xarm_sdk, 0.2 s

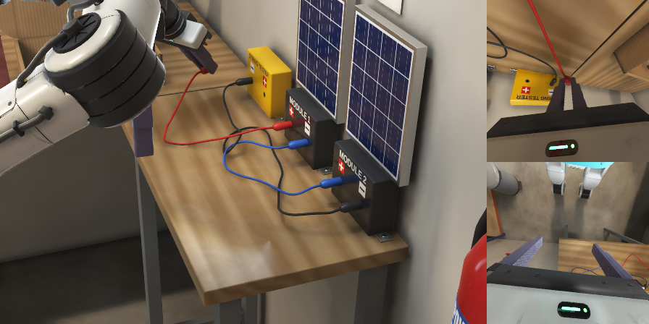R 373 3 285, 0 0 -100, 0 100 0, 128. L 614 598 93, 52 41 -75, -62 79 0, 16. Camera 260 -918 767, 24 83 -51, 96 -27 1
right.set_servo_cartesian([372.6, 3.2, 284.9, 180.0, -0.1, 180.0])
right.set_gripper_position(850)
left.set_servo_cartesian([614.0, 598.2, 93.3, 179.9, 41.2, -142.0])
left.set_gripper_position(104)

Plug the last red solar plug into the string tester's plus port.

right.set_servo_cartesian([372.8, 3.2, 284.9, 180.0, 0.0, 180.0])
left.set_servo_cartesian([618.2, 559.3, 93.1, 181.7, 42.3, -155.3])
left.set_gripper_position(0)
